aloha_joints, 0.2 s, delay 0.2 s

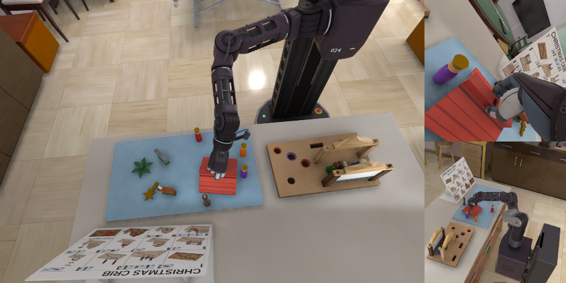R joints 102 74 -121 78 70 -40 22, 520 -524 808, -4 -24 -97, 99 -16 0, 16, tips 13 25 104, 20 54 105, 6 54 105, -8 34 52, -17 33 47. Torso joints 542. Base. Camera 834 -508 1597, -48 -3 -87, 6 100 -7
[1.785, 1.298, -2.107, 1.356, 1.213, -0.695, 0.385, 0.20, 0.013, 0.025, 0.104, 0.020, 0.054, 0.105, 0.006, 0.054, 0.105, -0.008, 0.034, 0.052, -0.017, 0.033, 0.047, 0.542, 0.000, 0.000, 0.000]

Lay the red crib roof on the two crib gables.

[2.002, 1.322, -2.071, 1.392, 1.293, -0.922, 0.251, 0.02, 0.015, 0.049, 0.094, 0.018, 0.040, 0.100, 0.005, 0.042, 0.100, -0.008, 0.034, 0.049, -0.017, 0.033, 0.045, 0.542, 0.000, 0.000, 0.000]
